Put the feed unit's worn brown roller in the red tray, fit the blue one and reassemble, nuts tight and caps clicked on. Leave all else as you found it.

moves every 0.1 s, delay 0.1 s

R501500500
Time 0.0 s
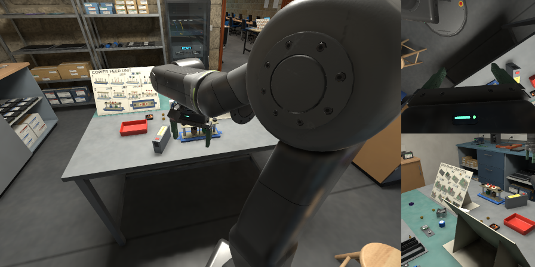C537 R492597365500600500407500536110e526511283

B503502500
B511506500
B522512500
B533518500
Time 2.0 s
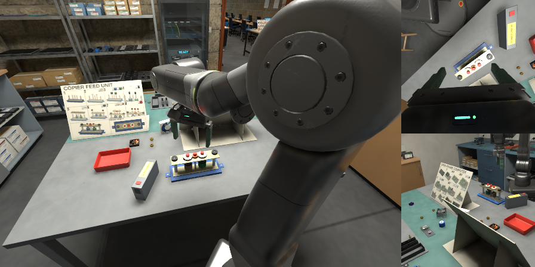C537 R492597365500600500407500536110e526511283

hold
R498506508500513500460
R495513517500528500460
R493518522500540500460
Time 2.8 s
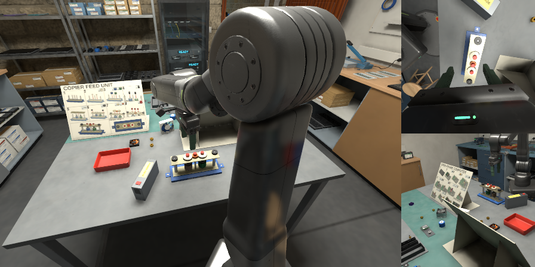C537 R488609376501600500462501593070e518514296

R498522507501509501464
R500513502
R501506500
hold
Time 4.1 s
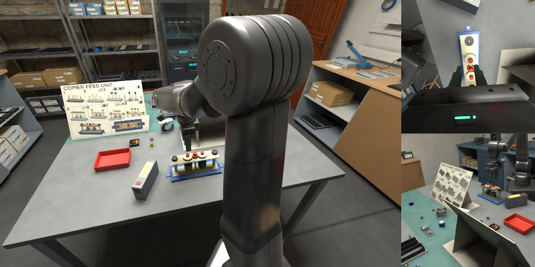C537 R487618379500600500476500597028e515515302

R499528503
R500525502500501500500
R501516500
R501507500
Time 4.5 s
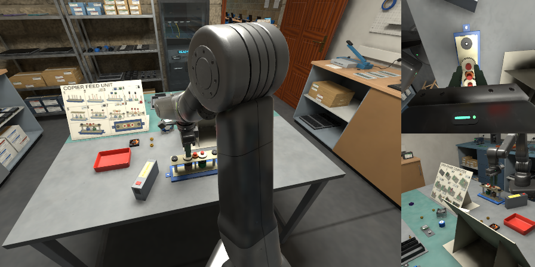C537 R487629381500600499478501597028e511518308

hold
R500500499
R500500499500500500472
hold
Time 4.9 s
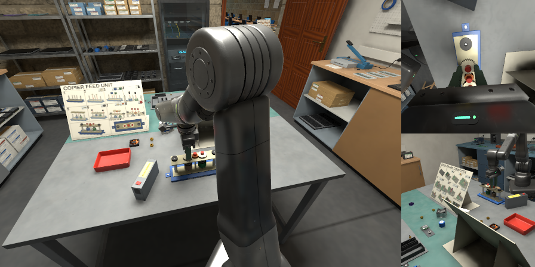C537 R487630381500600500478500598028e511518309

hold
R501499499
hold
hold
R501493499
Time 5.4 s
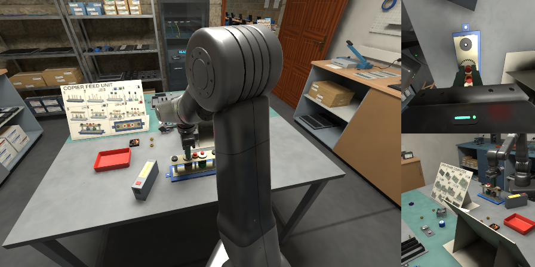C537 R487631381500600500478500598015e511518309

R502487497
R505483485
R508484472
R511493460
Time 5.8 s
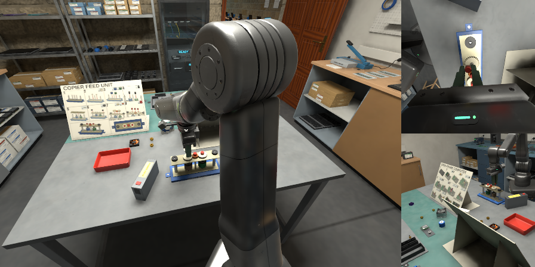C537 R488625377500600500478500598015e513517305

R513508454
R511528462
R507544475
R504551488
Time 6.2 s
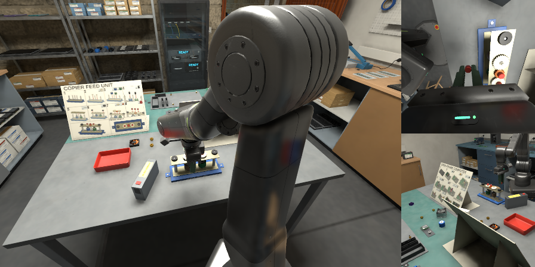C537 R492633361500600500478500598015e518513295

R502549496
R501540499
R501529499
R501517499
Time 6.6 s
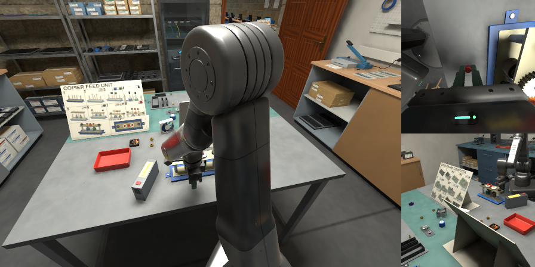C537 R493652358500600499478501598015e510518306

R501507499501500500513
R501501500
hold
hold
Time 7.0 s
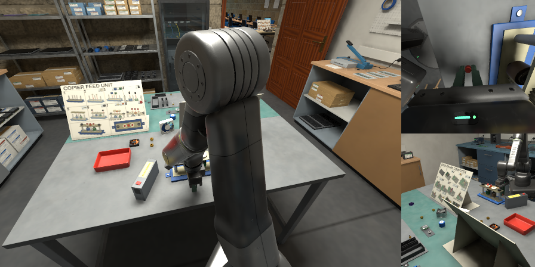C537 R493656358500600500478500598015e507519310

hold
hold
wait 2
R500486499
R500470500
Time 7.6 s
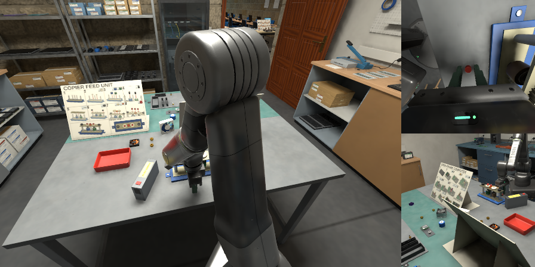C537 R493655358501600500478500598028e507519310

R501456502500500501500
R502449505
R502447513
R501451522
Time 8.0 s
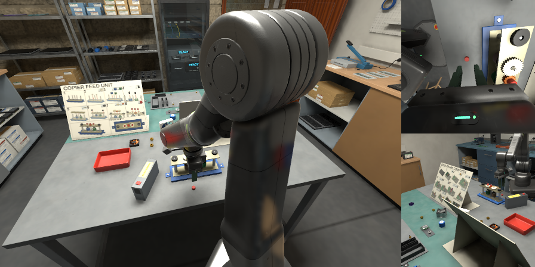C537 R493635360499600500478500598028e516514298

R502467536
R503486546
R503503544
R503512533
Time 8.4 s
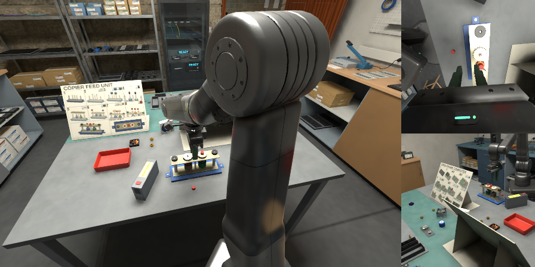C537 R494624376499600500478500598028e517515300

R502515517
R501514504
R500509499
R500505499500500500472
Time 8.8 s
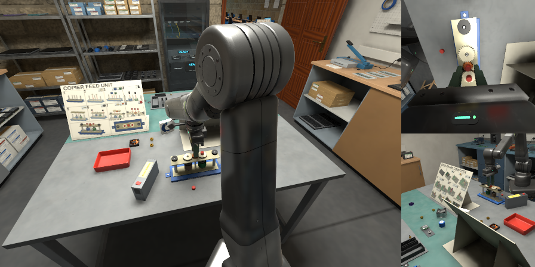C537 R494630383500600500478500598028e514518309

R501502499
hold
hold
hold
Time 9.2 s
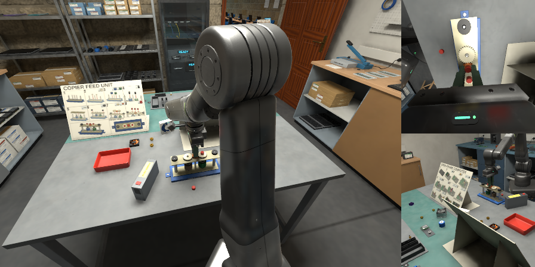C537 R494631383500600499478500598015e513518310

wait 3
R501494499
R501487497
R504482485
R507484472
R510494459
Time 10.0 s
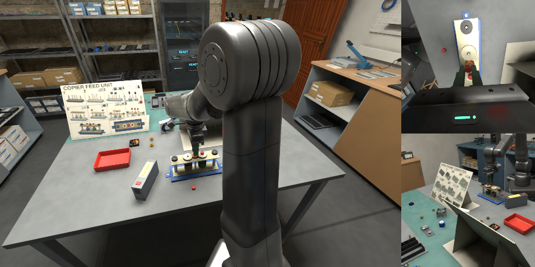C537 R495626380500600499478500598015e515516306

R511508453
R509527462
R506544475500500500500
R503551488
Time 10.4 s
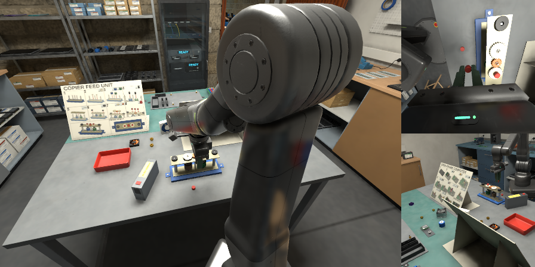C537 R499630363500600500478500598015e520513295

R502549495
R501540498
R501529499
R501517500
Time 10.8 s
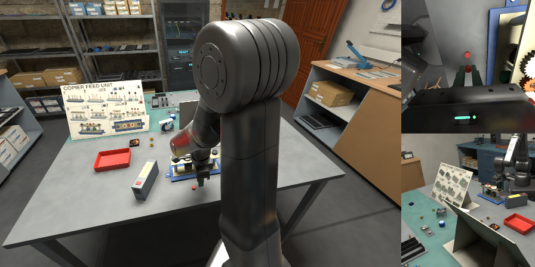C537 R500651359500600499478501598015e512517307

R501507500500500500513
R501502499
hold
hold
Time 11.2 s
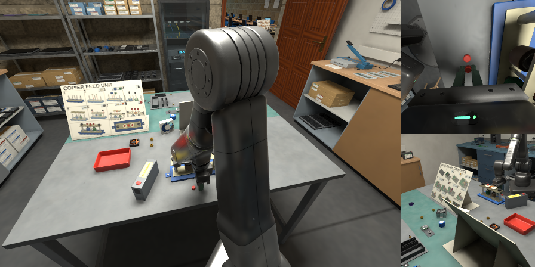C537 R500656360500600500478500598015e510519311

hold
hold
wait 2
R500485500
R500470500
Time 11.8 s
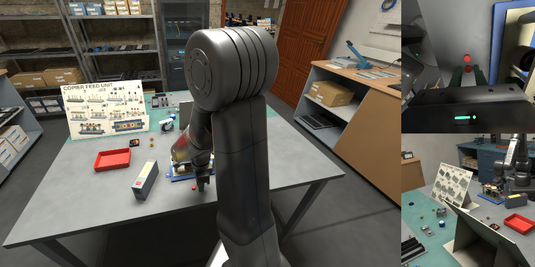C537 R500656360500600500478500598028e510519311

R501456502
R501448506
R502446513
R503451522500500500500
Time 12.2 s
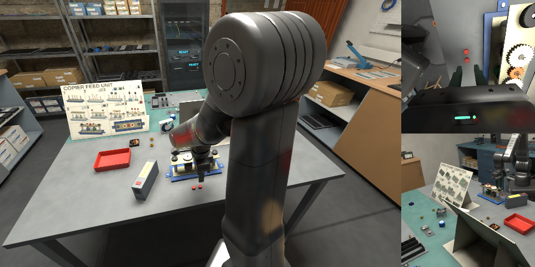C537 R500638361500600500478500598028e518514298

R504468537
R505486547
R505503544
R504512532
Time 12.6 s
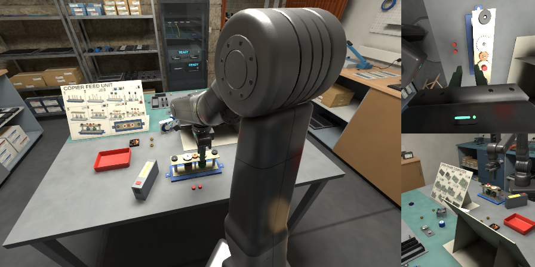C537 R501623376500600500478500598028e519514300

R502515517
R501514505
R501510499
R501505498501500500472
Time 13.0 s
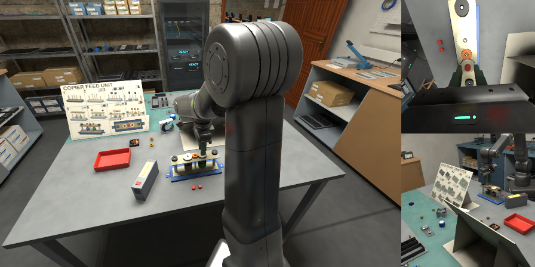C537 R502629385500600499478501598028e516518310

hold
hold
hold
hold
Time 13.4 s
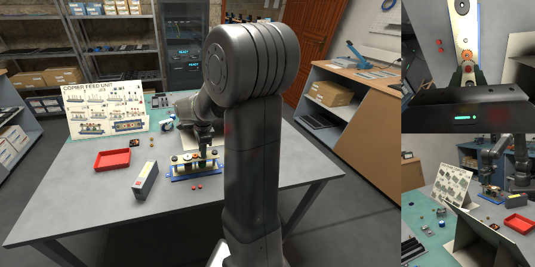C537 R502631385500600500478500598019e516518310

hold
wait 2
R501494499
R501487497
R503482485
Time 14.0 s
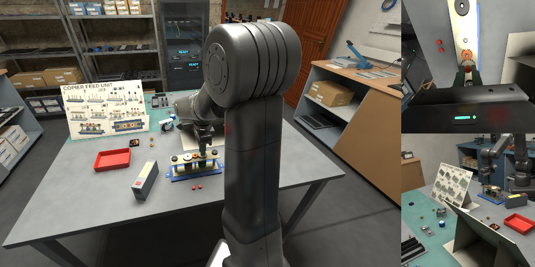C537 R502629384500600500478500598015e516518310

R506484471
R508494459
R509508453
R508528461
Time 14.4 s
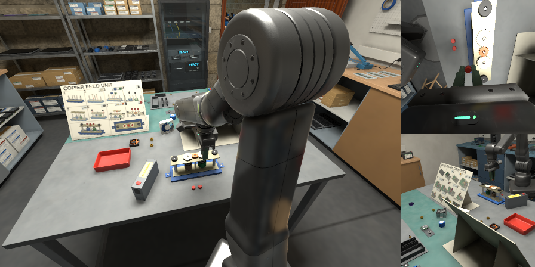C537 R505625371500600501478499598015e520514298

R505544475
R503551488
R501549495
R501540498
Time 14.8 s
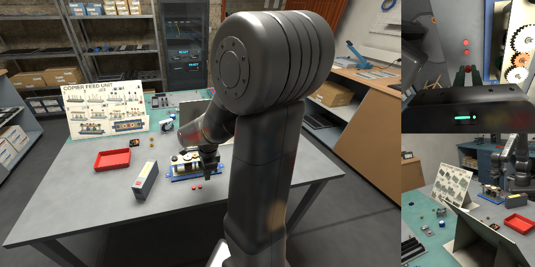C537 R506644361500600500478500598015e519515300

R501529499
R501517499
R501508499500500500513
hold
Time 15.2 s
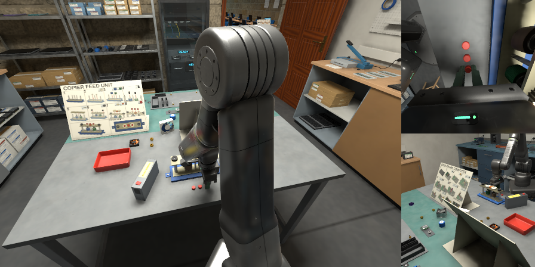C537 R506656361500600500478500598015e513519311

hold
hold
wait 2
R500486500
R500471500500500500524
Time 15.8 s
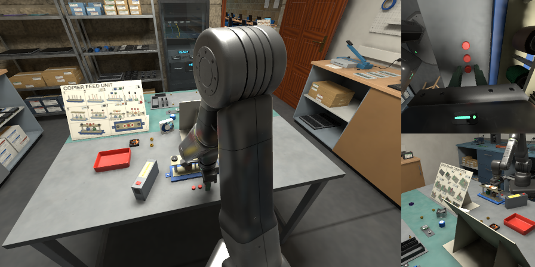C537 R506656361500600500478500598028e513519312

R500458501
R500450505
R498448512
R497453521
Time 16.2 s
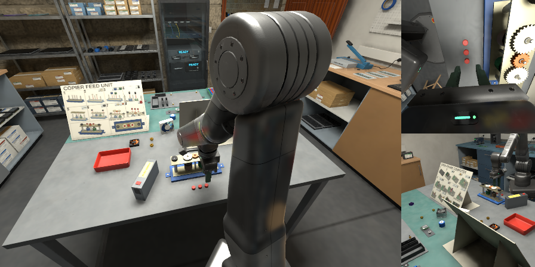C537 R506639362500600500478500598047e519514299

R494469534
R492486544
R493503541
R495513531
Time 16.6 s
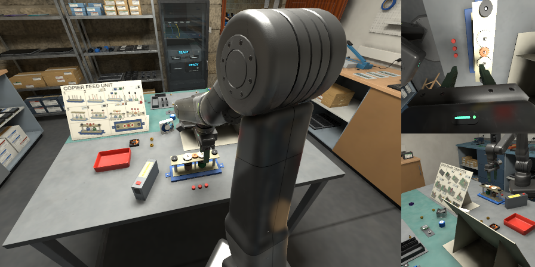C537 R503624376500600500478500598052e519515301

R498518516
R500519504
R501514499
R500507499
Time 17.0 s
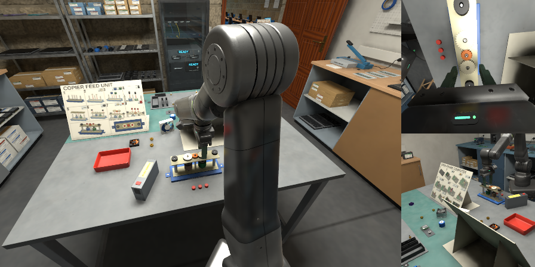C537 R502632384500600499478501598052e516518311

hold
hold
R501499499500500500460
R501499499500500500460
R501500499500500500460
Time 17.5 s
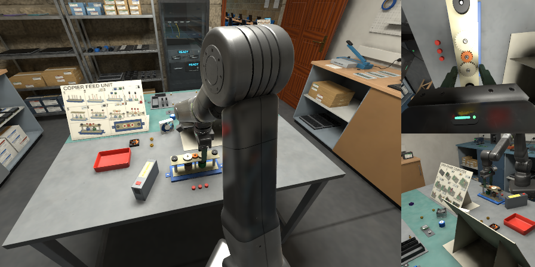C537 R502634385500600500478500598052e515519312

hold
R500499499501500501464
hold
R501500499500500500500
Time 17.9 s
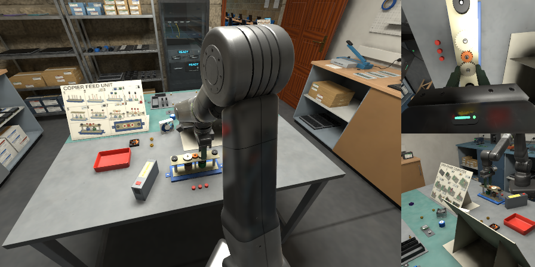C537 R502634385500600500478500598035e515519312

hold
hold
hold
hold
R501488499
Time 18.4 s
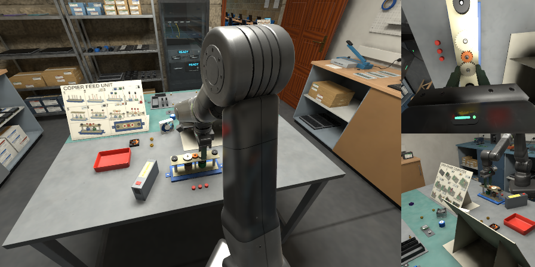C537 R502634385500600500478500598035e515519312

R502477497
R509476487
R516481475
R523492464
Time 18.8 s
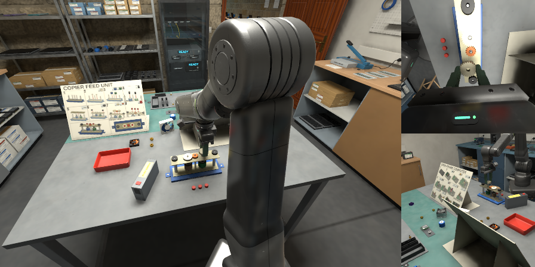C537 R505626381500600500478500598035e518516306

R527506458
R523527465
R516543476
R508551488
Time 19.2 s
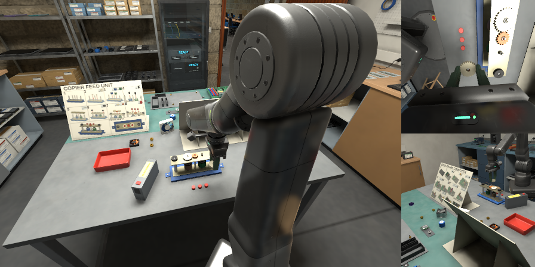C537 R514632366500600500478500598035e523513296

R504550495
R501542498
R501531499
R500517499
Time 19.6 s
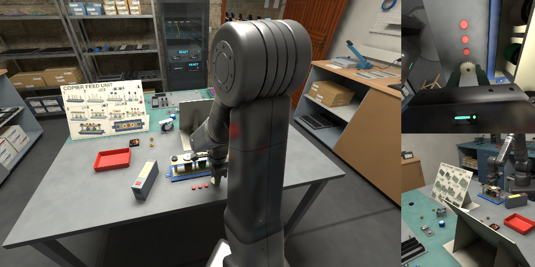C537 R516652363500600500478500598035e518517309

R501507499500500500516
hold
hold
hold
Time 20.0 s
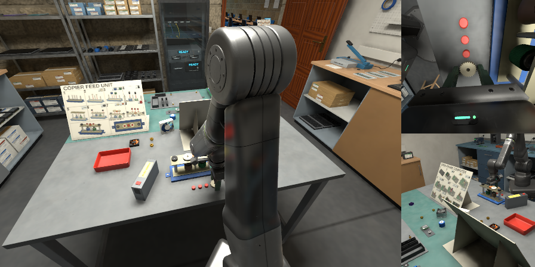C537 R516656363500600500478500598051e517519314

R500500499
hold
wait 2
R501488500
R500476500500500500486
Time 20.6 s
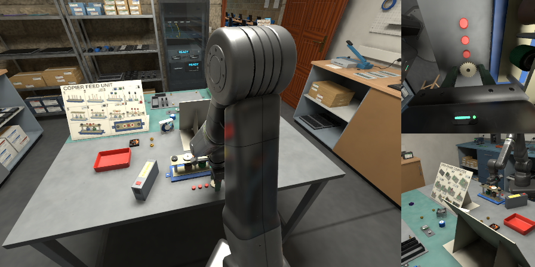C537 R516655363500600500478500598051e517519314

R499464500
R498456502
R494453506
R489455510
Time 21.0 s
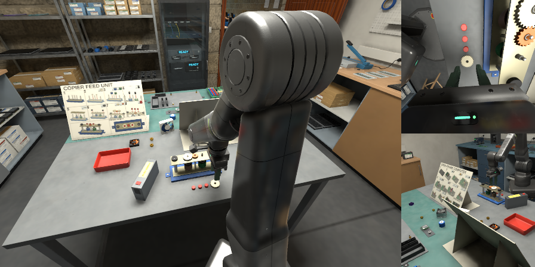C537 R515639364500600500478500598037e521515302

R480463518
R472474525
R468488529
R468499529
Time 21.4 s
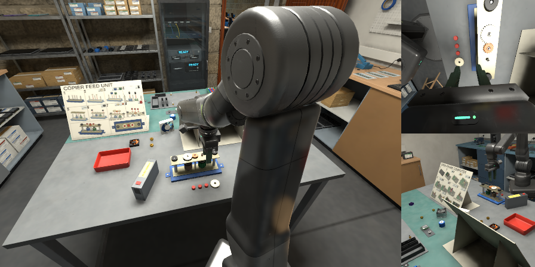C537 R505624373500600500478500598037e521514297

R474507524
R481513517
R491518509
R498519502
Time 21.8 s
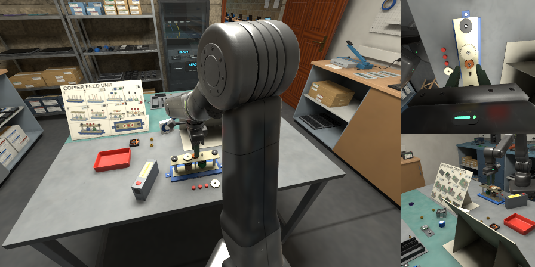C537 R495628383500600499478501598037e515517308

R501513499
R500507499
R500502499
hold
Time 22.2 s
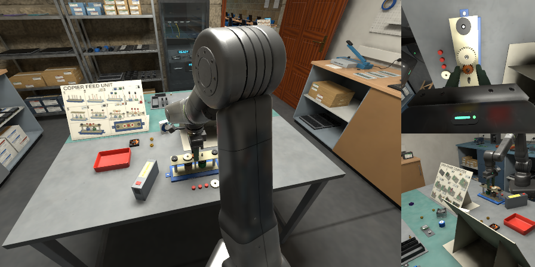C537 R494634383500600499478501598037e512519312

R501499499501500500462
hold
hold
hold
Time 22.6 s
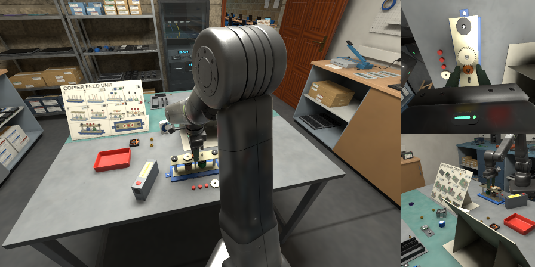C537 R494634383500600500478500598037e513519311

hold
hold
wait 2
R501488499
R503477498
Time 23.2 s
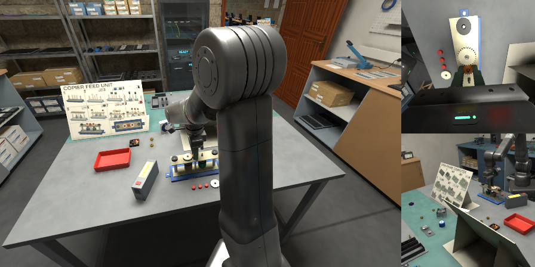C537 R494633383500600500478500598021e513519311

R513476493
R525481486
R538489479
R547496475
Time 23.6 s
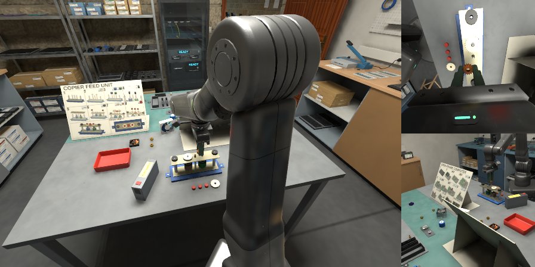C537 R502624379500600501478499598021e518516304

R549504474
R546513475
R535529481
R523543488
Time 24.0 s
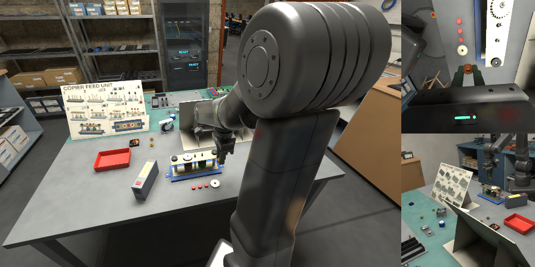C537 R522628368500600501478499598021e525513295

R512551494
R505550497
R502540499
R501529499
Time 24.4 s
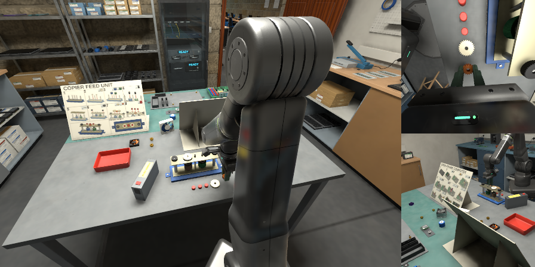C537 R526649366500600500478500598021e523516308

R501517499
R500507499500500501517
R500502499
hold
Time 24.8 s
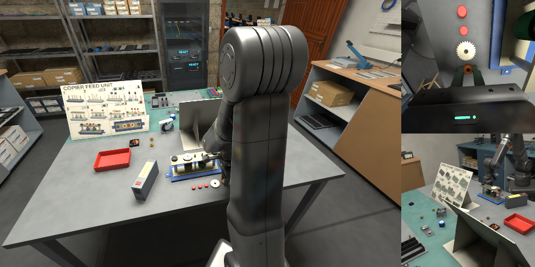C537 R526656366500600500478500598021e521519316

hold
hold
hold
R501488499
R500474499500500500514
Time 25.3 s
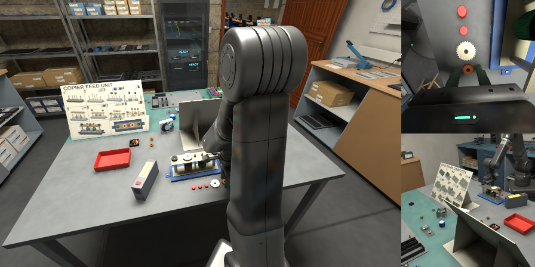C537 R526656366499600500478500598038e521519316

R498462500
R495455502
R490452504
R483455506
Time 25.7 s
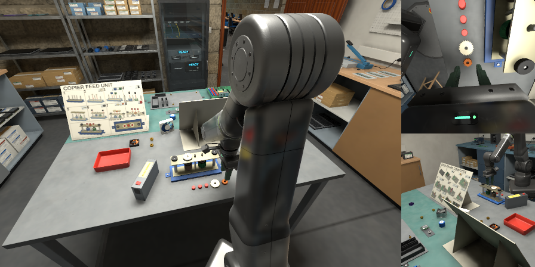C537 R525641366500600500478500598046e524515303

R472465510
R462476514
R456488517
R453496518500501500500
